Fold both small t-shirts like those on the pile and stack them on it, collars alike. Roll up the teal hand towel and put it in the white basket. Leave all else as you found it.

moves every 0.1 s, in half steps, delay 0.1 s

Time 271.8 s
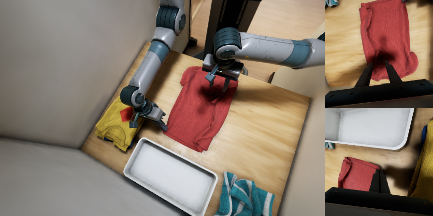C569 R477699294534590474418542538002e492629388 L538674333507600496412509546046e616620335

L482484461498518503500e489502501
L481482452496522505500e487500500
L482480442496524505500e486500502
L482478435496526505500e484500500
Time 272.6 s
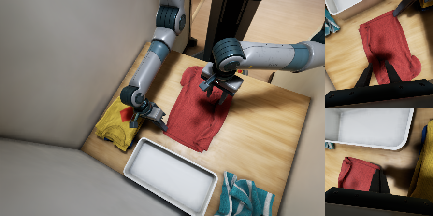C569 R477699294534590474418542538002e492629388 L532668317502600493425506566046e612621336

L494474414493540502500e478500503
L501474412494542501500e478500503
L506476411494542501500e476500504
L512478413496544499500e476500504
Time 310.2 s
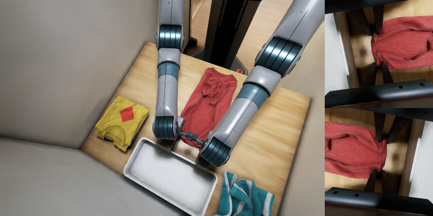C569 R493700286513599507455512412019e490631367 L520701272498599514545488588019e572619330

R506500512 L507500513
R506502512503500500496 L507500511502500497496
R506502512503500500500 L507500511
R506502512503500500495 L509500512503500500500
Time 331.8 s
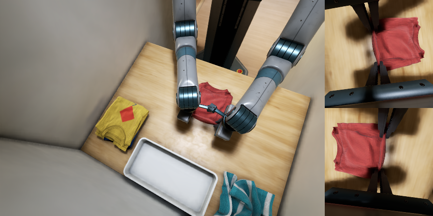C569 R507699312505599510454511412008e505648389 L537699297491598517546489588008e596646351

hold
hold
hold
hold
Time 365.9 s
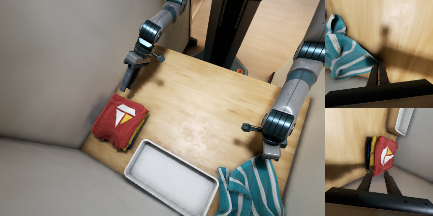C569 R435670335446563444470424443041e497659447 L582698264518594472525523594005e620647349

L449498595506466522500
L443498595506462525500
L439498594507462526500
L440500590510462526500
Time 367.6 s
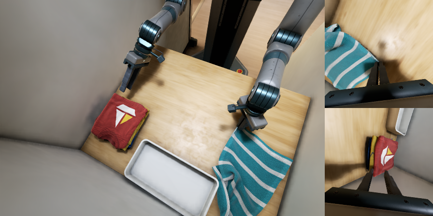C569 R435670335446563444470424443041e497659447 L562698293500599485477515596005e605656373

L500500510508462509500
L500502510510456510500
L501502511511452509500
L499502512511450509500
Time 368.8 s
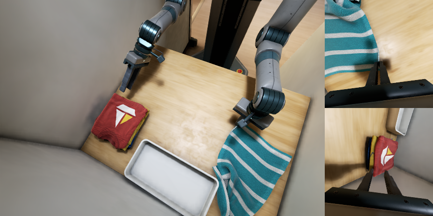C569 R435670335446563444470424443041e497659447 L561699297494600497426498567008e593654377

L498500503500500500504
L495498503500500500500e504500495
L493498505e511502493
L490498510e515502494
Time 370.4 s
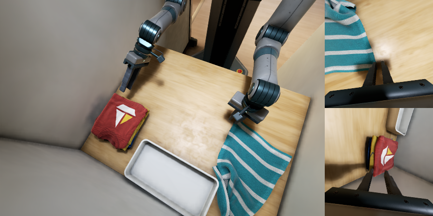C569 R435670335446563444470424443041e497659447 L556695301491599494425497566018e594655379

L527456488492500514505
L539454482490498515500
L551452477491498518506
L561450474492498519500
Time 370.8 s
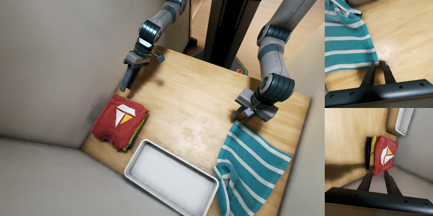C569 R435670335446563444470424443041e497659447 L559688300484598490425495566026e596656380

L566450471492496519506
L567454469492496519500
L562458472494496518500
L551466477493498515500
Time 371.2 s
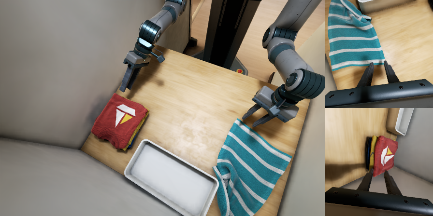C569 R435670335446563444470424443041e497659447 L568681296474596486425490565038e602656378

L538474484496498512500
L525484491
L514492495498498503503
L506496499
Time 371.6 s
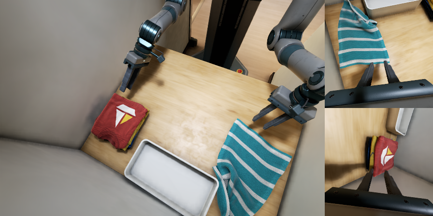C569 R435670335446563444470424443041e497659447 L575677292468593483425486565038e606657377

L502498501500500500500
hold
hold
L502498501
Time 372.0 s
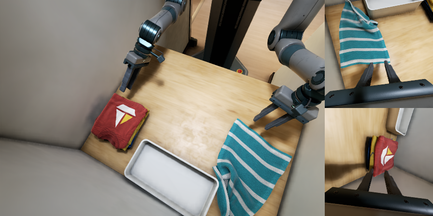C569 R435670335446563444470424443041e497659447 L575676292467593483425486564041e606657376

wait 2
R502498501499500502500
R498496499498500503500
R496490492497500508500
R491484485496500512500
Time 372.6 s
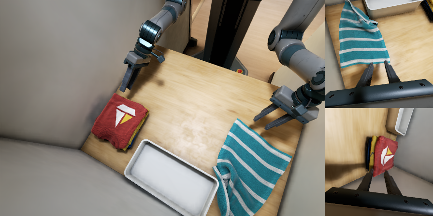C569 R435669335446562444471423443041e497659447 L576676292467593483425486565041e606657376

R487474475494498518500
R486466466489496524500
R485456458487494530500
R488448447484492536500
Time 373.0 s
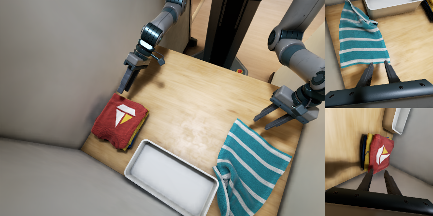C569 R433666331441555441479419446041e497660446 L576676292467593483425486565041e606657376

R494436439484490543500
R504426430482486549500e514502478
R522418420480482555500e517502478
R539410414479476560500e516502477
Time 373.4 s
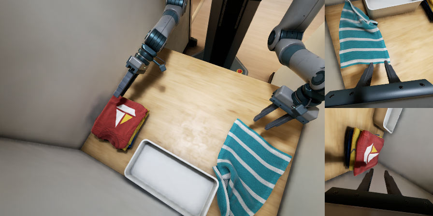C569 R432658323435539435497413451041e497660444 L575676292467593483425486565041e606657376

R563408407481470564500e513500477
R586406403481464566500e513500477
R613410401483458570500e513500477
R640418402486452573500e513500477
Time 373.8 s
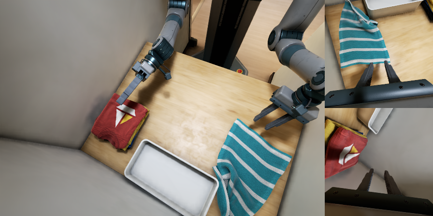C569 R441643307438507422536414464041e500660441 L576676292467593483425486565041e606656376

R669434404490446574500
R694452408493440573500
R718476416498436574500
R735502427500432574500
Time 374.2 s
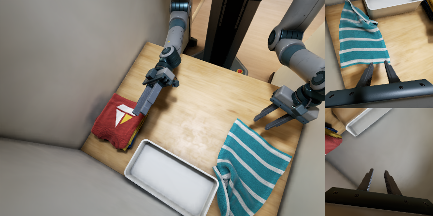C569 R462634294459485410569430481041e502660437 L576676292467593483425486565041e606656376

R745530443506430573500e513500474
R750556460510428571500e507500475
R745582479515428568500e500500477
R733606497521428564500e501498476
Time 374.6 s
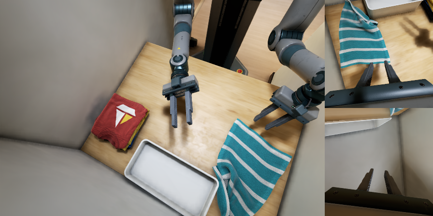C569 R503637283506479402593467513041e506660433 L576676292467593483425486565041e606656376

R716622516523430561500e503498477
R696634532526434558500e504498478
R672638546526438554500e504498478
R646638553527442549500e504498478
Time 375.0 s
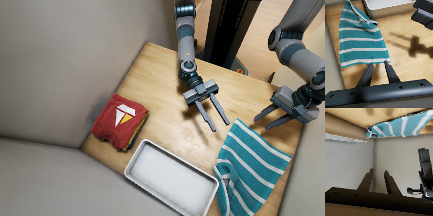C569 R536655284544498410590494544041e507660430 L576676292467593483425486565041e606656376

R621632559528448545500e506498479
R597622561526454541500e505498481
R577608560523460536500e504498482
R559592554521466532500e502498484
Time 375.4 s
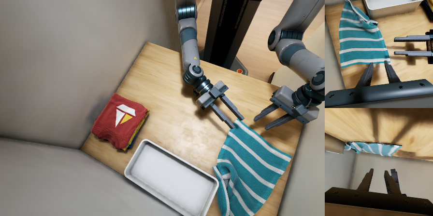C569 R555675293564522426575506566041e508659428 L576676292467593483425486565041e606657376

R544576547519474525500e503498487
R529556538515480520500e501498488
R519538528510486513500e502498491
R509520517
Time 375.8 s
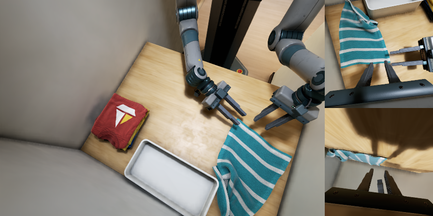C569 R561687300569537438564508576041e509659426 L576676292467593483425486565041e606656376

hold
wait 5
R499498502
R496498502
hold
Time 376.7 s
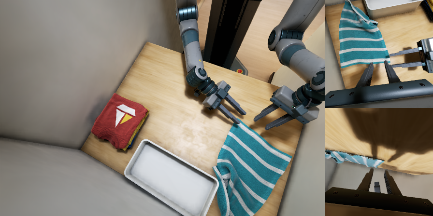C569 R562689301570540441562508578041e509659426 L576676292467593483425486565041e606656376

hold
hold
hold
R505502497
R512508491
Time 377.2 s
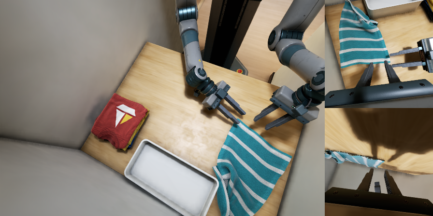C569 R562689301570540441562508578041e509659426 L576676292467593483425486565041e606656376

R520516485498502499500
R524520478
R526524477497504498500
R523524477
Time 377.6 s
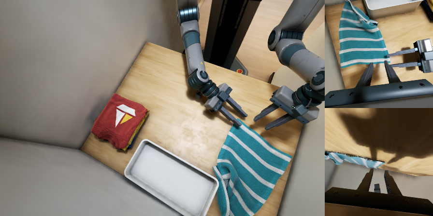C569 R565691299570539440562508578041e510659424 L576676292467593483425486565041e606656376

R518526484
R511524489
R508522493
R505520497
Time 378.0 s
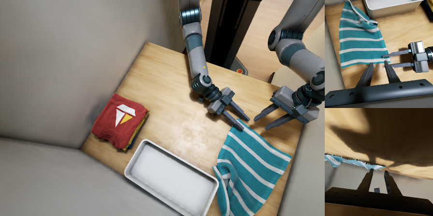C569 R567695296569538439563509577041e512658421 L576676292467593483425486565041e606656376

R504518498
R501512498
R501508498
hold
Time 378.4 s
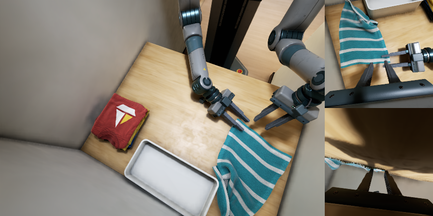C569 R568698295569538439563509577041e512658420 L576676292467593483425486565041e606656376

hold
hold
R500502500500500500494
hold
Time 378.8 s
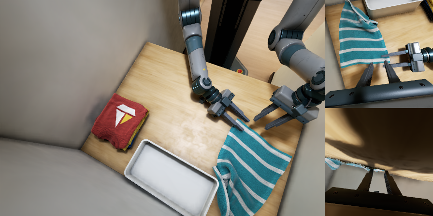C569 R568698295570538439563508577039e512658419 L576676292467593483425486565041e606656376

R498502499499500502494
hold
hold
hold
R500502500502500501495
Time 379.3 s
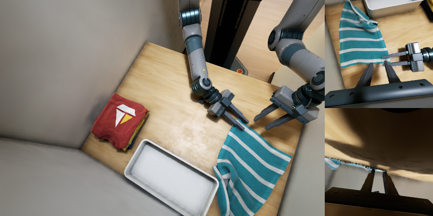C569 R568698295570538439563509577029e512658419 L576676292467593483425486565041e606656376

hold
hold
hold
hold
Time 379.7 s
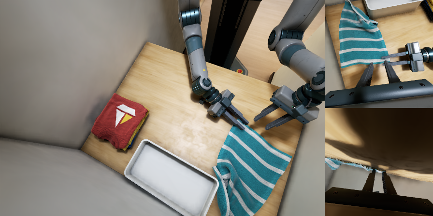C569 R568698295570538439563509577024e512658419 L576676292467593483425486565041e606656376

R499502502500500500495
hold
hold
hold
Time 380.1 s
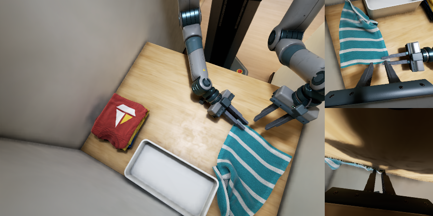C569 R568698294570538439563509577019e512658419 L576676292467593483425486565041e606656376

hold
R500502503502500501495
hold
R500502503
hold
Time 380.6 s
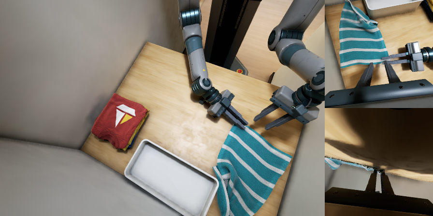C569 R568698294570537439563509577015e512658419 L576676292467593483425486565041e606656376

hold
R500502503502500501495
hold
hold
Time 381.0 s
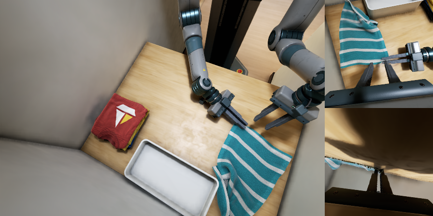C569 R568698294569538439563509577009e512658419 L576676292467593483425486565041e606656376

hold
hold
R500504503500500500497
hold
hold
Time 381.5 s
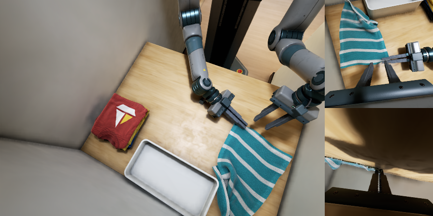C569 R568698294569538438563509577005e512658419 L576676292467593483425486565041e606656376

hold
hold
hold
R500504503
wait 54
R502500504
R502496507
R504492511
R506490515
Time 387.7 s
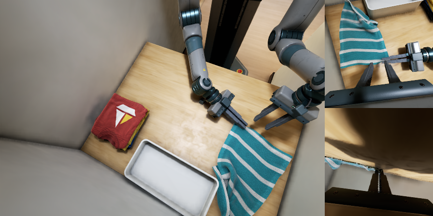C569 R568698294569538438563509577005e512658419 L576676292467593483425486565041e606656376

R503490522503498500500
R497492533e500504523
R489494550501494498500e490506535
R481496564501492498500
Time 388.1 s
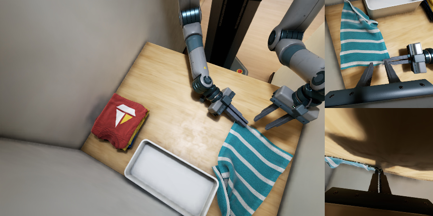C569 R568697297569538439563509577005e512658421 L576676292467593483425485565041e606656376

R472496577502490497500
R466498585504490498500
R463496590504488498500
R461496592504488498500
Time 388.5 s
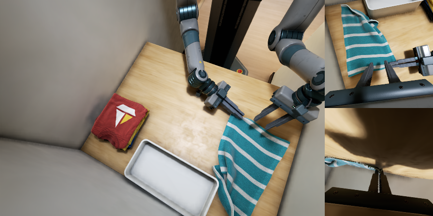C569 R566697305572539442560507580005e509659430 L576676292467593483425485565041e606656376

R463496586504488498500
R467498578504490495500
R475498561502492497500e471500541
R480498548502494497500e479500530
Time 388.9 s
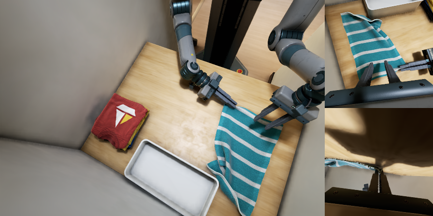C569 R559696320576539448555505583005e501660439 L576676292467593483425485565041e606656376

R488498529
hold
R498498506500498500500
hold
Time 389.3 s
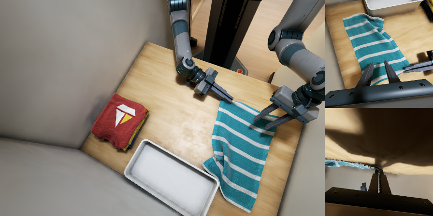C569 R556696326577539450553503585005e498660444 L576676292467593483425486565041e606657376

hold
hold
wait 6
R493498502500498500500e502500497
R478498506502496501500e502500494
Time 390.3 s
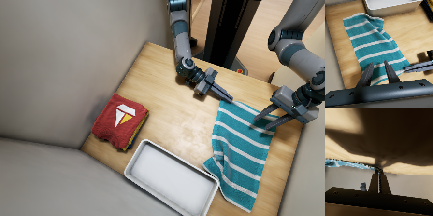C569 R556696326578539450553503585005e498660443 L576676292467593483425486565041e606657376

R458498508503494502500e503500492
R436496513506490502500e503500490
R418494520507488501500e504500485
R404490532507484501500e505500484
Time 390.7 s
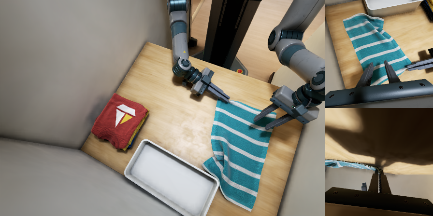C569 R552696326578540453551503586005e499660443 L576676292467593483425486565041e606656376

R395488543508484499500e505500484
R394484554508482499500e505500484
R398482562508482496500e505500484
R408480565507482495500e505500484
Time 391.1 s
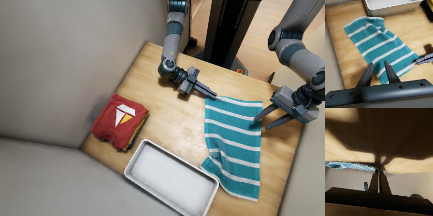C569 R536695332582542461544499590005e500660441 L576676292467593483425486565041e606656376

R422482561507484495500e504500485
R439484552504488495500e503500487
R460488538502492497500e502500491
R479492524e499500494
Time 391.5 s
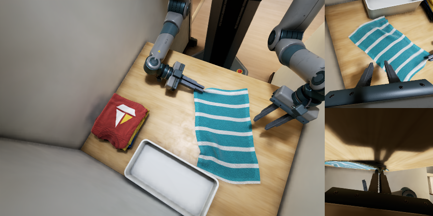C569 R524692340585541468537495593005e500660439 L576676292467593483425486565041e606656376

Re498500496
R498498506500498500500
R500498503
hold
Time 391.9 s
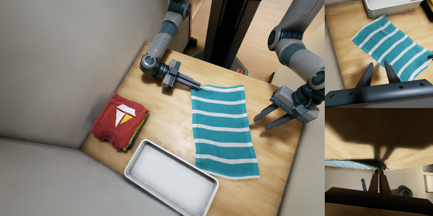C569 R520691343587540471534494594005e501660439 L576676292467593483425486565041e606656376

hold
hold
L501500498496502499500
L498504493491506498500e499502504
L495508486485510496500
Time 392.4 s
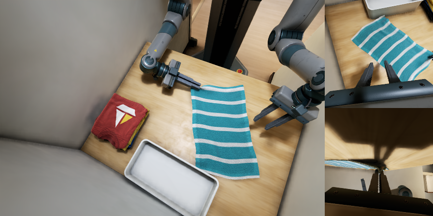C569 R520691343587540471534494594005e500660439 L576676292467593483425486565041e606656376

L490512480479516494500
L487514472472524493500e515504517
L482518465465530490500e520506523
L478518460459536488500e523506528
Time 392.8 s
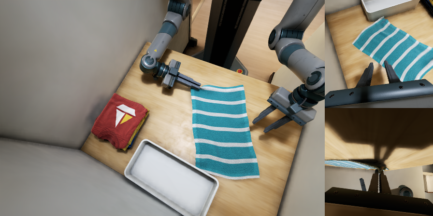C569 R520691343587540471534494594005e500660439 L574678289469592477430494571041e608657378

L472518458451542485500e528508532
L469518458445546482500e533510539
L464516462440550479500e537510544
L463514463437550476500e541508548
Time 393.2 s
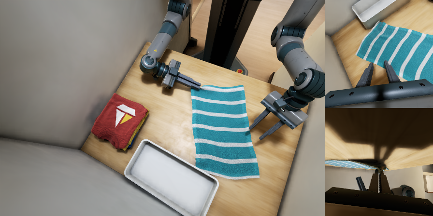C569 R520691343587540471534494594005e500660439 L571681283469588464443513581041e612658382

L465510467434546474500e545508550
L472504471434540474500e551506552
L483496476434532474500e554504555
L491488483434524477500e558502556
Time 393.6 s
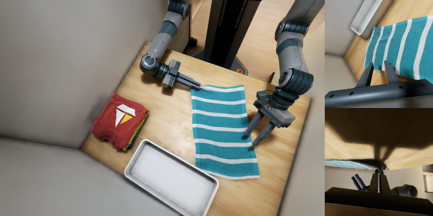C569 R520691343587540471534494594005e500660439 L565683277468576443472550582041e618659390

L496480492435518479500e562500557
L493472502435518482500e561498555
L485466516438518485500e561496552
L474464530443522488500e556494549
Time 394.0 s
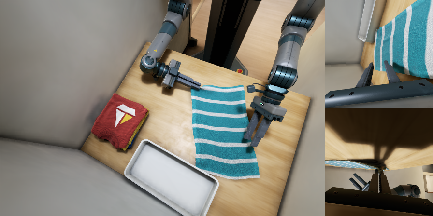C569 R520691343587540471534494594005e500660439 L564682274469557424488577563041e627660398

L464464543449524491500e554492545
L458466551455528493500
L457468555459528494500
L458474556465526496500
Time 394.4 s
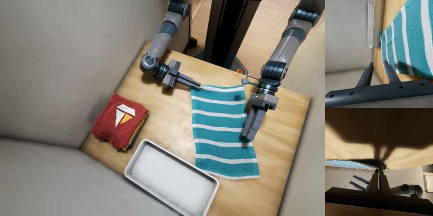C569 R520691343587540471534494594005e500660439 L560676279462536415500592539041e635659405

L462478554471524498500e530492526
L469484547478518498500e528492517
L477488536486514499500e524494508
L487494523
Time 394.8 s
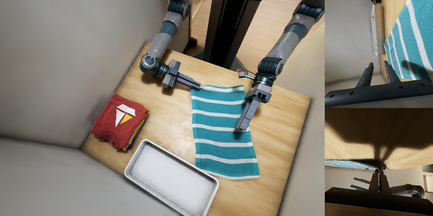C569 R520691343587540471534494594005e500660439 L554673287452523415506597523041e640657410

hold
hold
hold
hold
